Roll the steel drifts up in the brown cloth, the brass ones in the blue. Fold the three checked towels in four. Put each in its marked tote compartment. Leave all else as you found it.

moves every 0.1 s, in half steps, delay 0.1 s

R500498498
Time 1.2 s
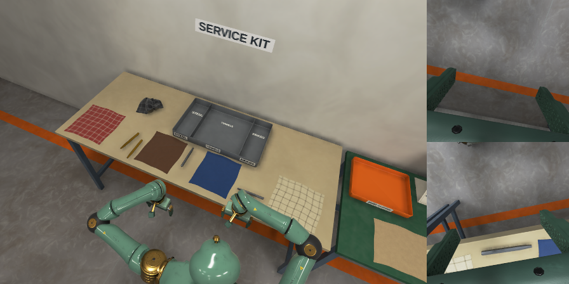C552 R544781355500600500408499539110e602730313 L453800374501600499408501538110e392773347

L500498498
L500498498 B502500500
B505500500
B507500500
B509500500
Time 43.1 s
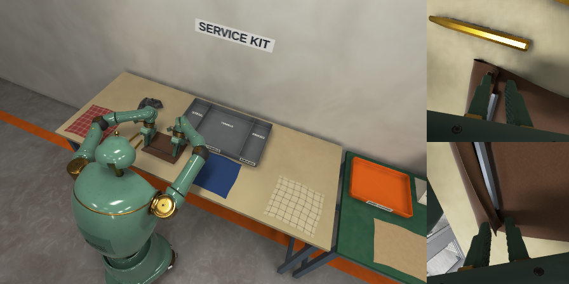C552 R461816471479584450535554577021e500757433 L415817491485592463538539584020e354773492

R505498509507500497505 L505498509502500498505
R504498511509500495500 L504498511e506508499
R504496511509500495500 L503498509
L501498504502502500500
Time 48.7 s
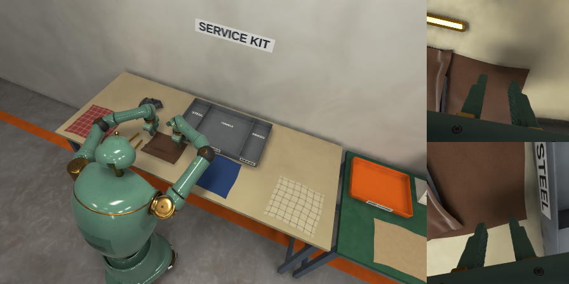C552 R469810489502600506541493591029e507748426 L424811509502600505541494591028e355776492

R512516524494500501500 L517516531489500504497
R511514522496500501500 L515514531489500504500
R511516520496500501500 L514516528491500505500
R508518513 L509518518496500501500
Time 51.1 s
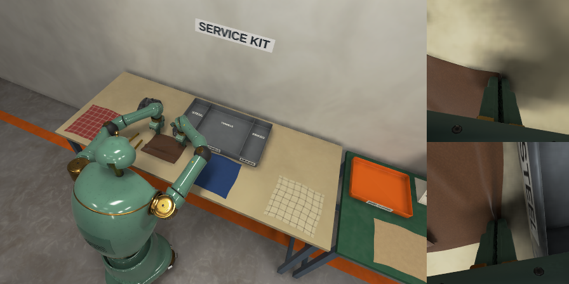C552 R473821495500600500541500591003e503756431 L429822518498600495541506591003e366782490

R498502498
R498502498
hold
hold
R497490493 L497488493502500500500
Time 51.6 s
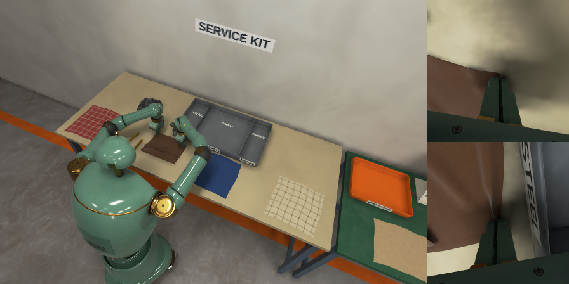C552 R473821495500600500541500591003e504755431 L429822517498600496541505591002e365782490

R496476489 L496474489504500499500
R496468487 L494464489507500497500
R496466487 L494462487507500497500
R494466487502500500500 L494462485507500497500
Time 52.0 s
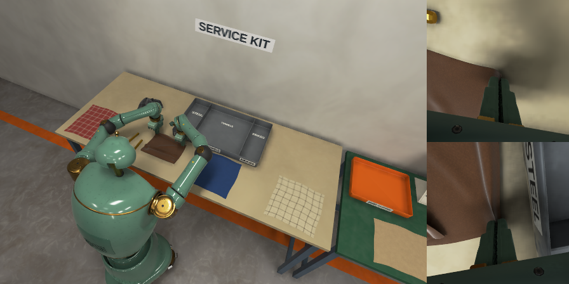C552 R472816493500600500541500591002e504753430 L428816516500600499541501591002e363779491

R492466485504500499500 L492462485505500497500
R492464485507500497500 L490460484505500497500
R493464483507500497500 L491460480506500499500e486480500
R490466476507500497500 L490462474506500499500
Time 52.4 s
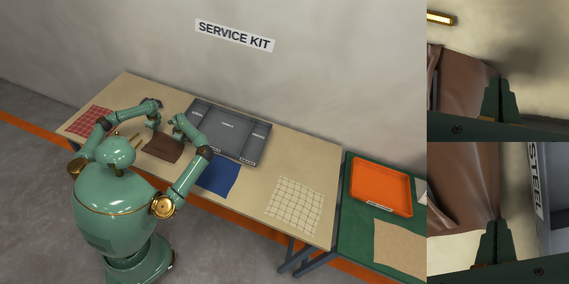C552 R471809490502600504541496591003e506748427 L426808512502600504541496591002e358774492

R488466472 L487462468505500497500
R487468470504500499500 L483464465505500497500
R485468467507500497500 L483466465506500499500
R486476463507500497500 L484472459506500499500
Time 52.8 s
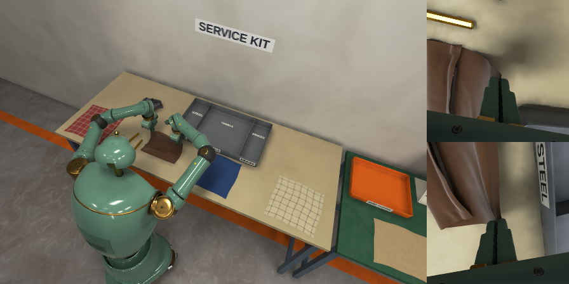C552 R468802484503600508541491591003e508743422 L423800506504600508541491591002e353769492

R484482461504500499500 L481480456504500499500
R482486461504500499500 L481484456504500499500
R482486461505500497500 L481486456505500497500
R482494459505500497500 L481492454505500497500
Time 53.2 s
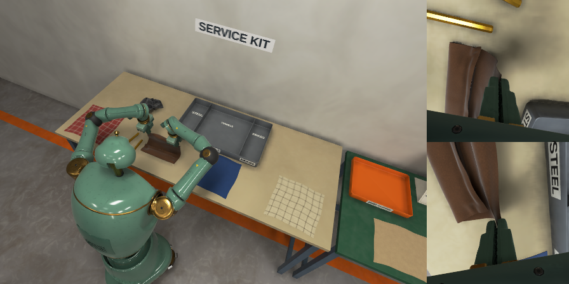C552 R464798476505599513540486590003e511739418 L419796496505599513541486590002e348764491

R482500459506500499500 L481500454506500499500
R484504461506500499500 L481506456506500499500e482502499
R484506461504500499500 L483506457504500499500
R484512463505500497500 L482512459505500497500
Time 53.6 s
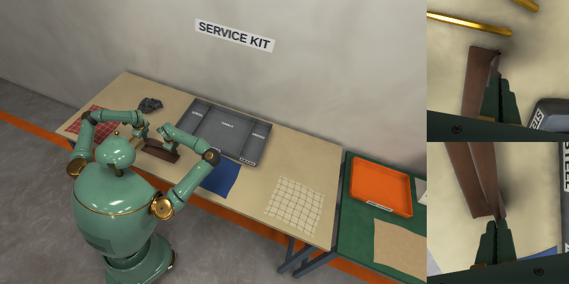C552 R461798467507598518540481589003e513738414 L415796487507598518540481589002e343762491

R485518465505500497500 L484520461507500497500
R485520467504500499500 L486524463504500499500
R487520470504500499500 L485524465504500499500
R490522474507500497500 L486526472507500497500
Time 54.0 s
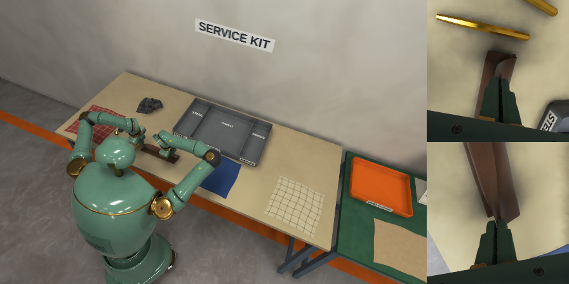C552 R457802460509597522540477589003e514738413 L411801479509597522540477589002e340763490

R491524480507500497500 L489526478507500497500
R491524482506500499500 L491528480504500499500
R493524483504500499500 L493528483504500499500
R494524487505500497500 L494528487504500499500
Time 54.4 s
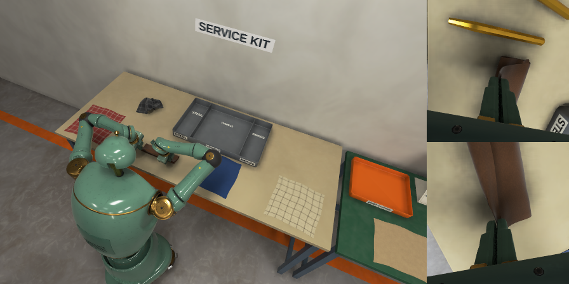C552 R455807456510596526540472587002e514740414 L409807474511596526539472588002e339765491

R495526491507500497500 L495530491504500499500
R497526493507500497500 L495530493e500530502
R497522493507500497500 L495528493502500498500
R497514495 L497516495
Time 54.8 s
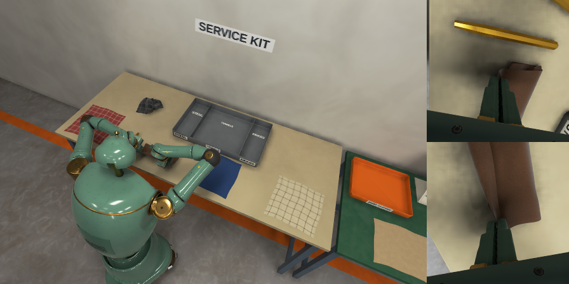C552 R454813454513594530539467586002e513741416 L408814472511595528539470587002e339770491

hold
hold
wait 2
R498502498502500500500 L499504496
R499506496504500499500 L499508494
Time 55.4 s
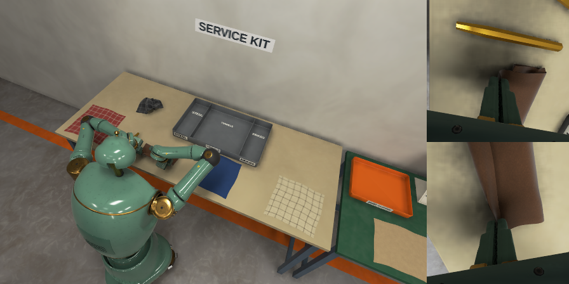C552 R454814454513594531539466586002e513742417 L408815472512595529539469587002e338772491

R499510494505500497500 L499510494
R499510494504500499500 L497508495
R499510496504500499500 L497508495
R500508498504500499500 L500510498498500502500
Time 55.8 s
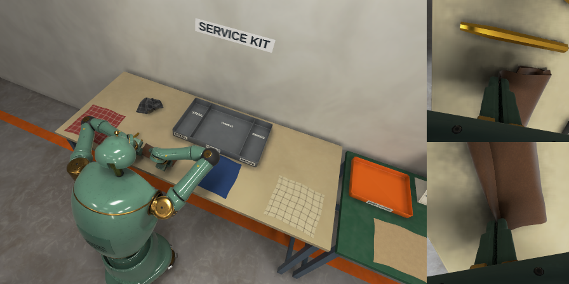C552 R454816453514593534539463585003e512743418 L407817471512595529539469587002e339774491

R500508500505500497500 L500510500
R500508500504500499500 L500508500
R498504498 L498504498
hold
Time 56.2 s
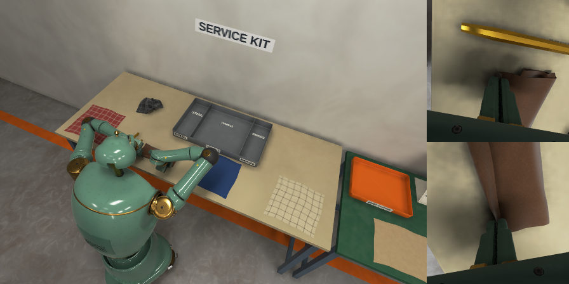C552 R454818453515592537538460583003e512743419 L407819471511596527539470587002e339775491

hold
R500500500
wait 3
R498500498493500503506 L500500498494500501510
R499500496485500506512 L498502498489500504512
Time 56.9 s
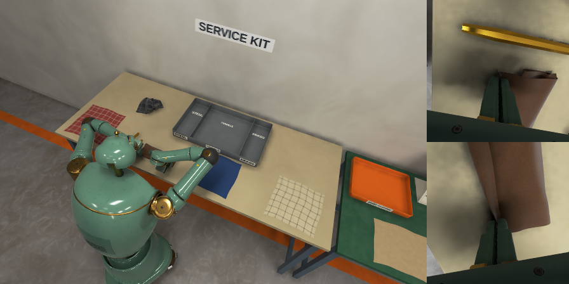C552 R454819453515592537538460583003e512744419 L407820471511596527539470587002e339775491

R499502496481500507500 L498502498489500504500
R499502496481500507500 L499500496489500504500
R497500493480500509500 L497502491487500506500
R495500493478500511500 L497502491483500507500
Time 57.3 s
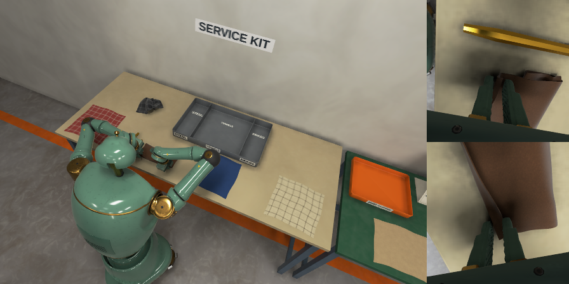C552 R454819452511596525540473588015e514746419 L407820470508598520540479589014e338776491

R495502491476500510500 L497502491481500507500
R496502489478500509500 L495502491483500507500
R496502487485500506500 L494502487487500504500
R494500485491500503500 L494500485491500503500
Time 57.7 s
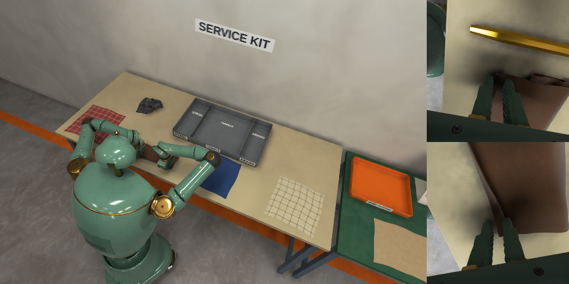C552 R453820451503600509541491591015e515749418 L406821468503600507541493591014e338776491

R493498481493500503500 L494498485
R493498481493500503500 L494498485496500501500
R493500483494500501500 L494500485496500501500
R492496485496500501500 L492496487496500501500
